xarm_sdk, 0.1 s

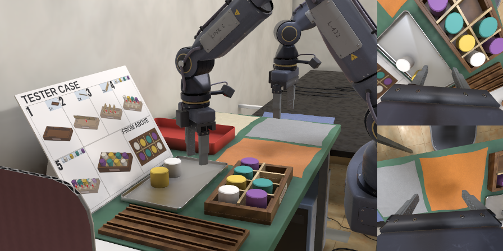R 412 -170 129, 0 0 -100, 0 100 0, 110. L 494 210 96, -1 0 -100, -80 59 0, 61. Base. Camera -7 1102 472, 48 -83 -28, -87 -50 -2
right.set_servo_cartesian([411.8, -169.5, 128.7, -180.0, -0.1, -180.0])
right.set_gripper_position(850)
left.set_servo_cartesian([493.9, 210.5, 96.3, 179.8, -0.4, -126.5])
left.set_gripper_position(471)
base.move(0.0, 0.0, 0.0)

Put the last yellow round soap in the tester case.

right.set_servo_cartesian([412.0, -169.6, 128.6, -180.0, 0.0, -180.0])
left.set_servo_cartesian([535.9, 217.0, 95.5, 180.0, -0.2, -126.5])
base.move(0.2, -0.1, 0.0)
